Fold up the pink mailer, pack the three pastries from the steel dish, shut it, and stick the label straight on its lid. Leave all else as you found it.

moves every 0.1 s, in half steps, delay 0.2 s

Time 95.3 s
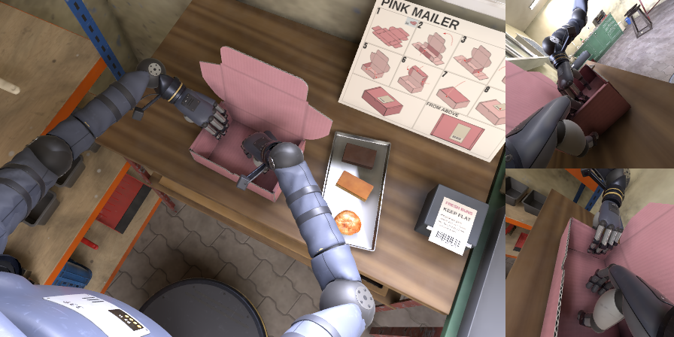C568 R489745351500600500444500583042t515518624i521575625m504574625r487576622l473577609e530690258 L458744373529596494422527557020t516465623i521429626m504430626r488431621l472433609e381689333

hold
Lt502482493i500515496m501512496r500503499l500501500
L500502504502498504500t502488496i500510498m500508498r500502500
L503502501508498510500t500497499i500502499m500502499r500501500
L504502500512498514500t500501500i500499500m500499500r500498500l500498500
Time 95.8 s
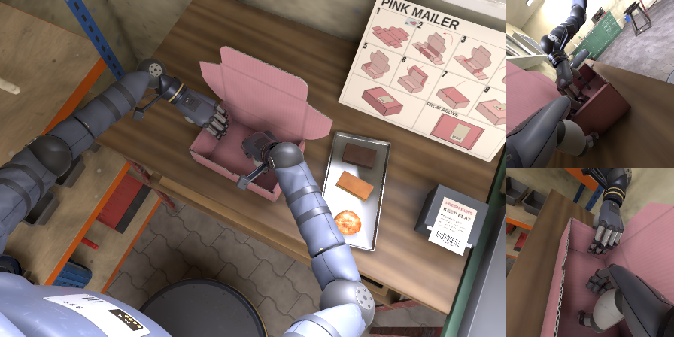C568 R489745351500600500444500583042t515518624i521575625m504574625r487576622l473577609e530690258 L458743373527596496421524557020t516465623i521429625m504431626r487432621l472434609e381689333

L508504498513496516500t500502500i500497500m500497500r500497500l500497500
L510504497514496517500t500502500m500497500r500496500l500496500
L510502497514498517500r500499500
L511502499512498514500
Lt500498499
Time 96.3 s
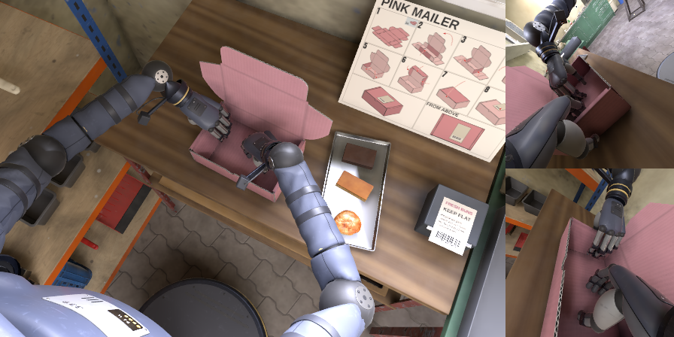C568 R489745351500600500444500583042t515518624i521574625m504574625r487576622l473577609e530690258 L459743373515599507418509556027t515469623i521426625m504428626r487429621l472432609e378689333

hold
L502502504500500500500t500495499
Lt500495499i499500500
L502502504500500504500t500503501m500506499r500504500l500505500
L502504504502498512500t500504501i500499500
L502504504504498520500t500495499i501504499m500503499r500502500l500499500
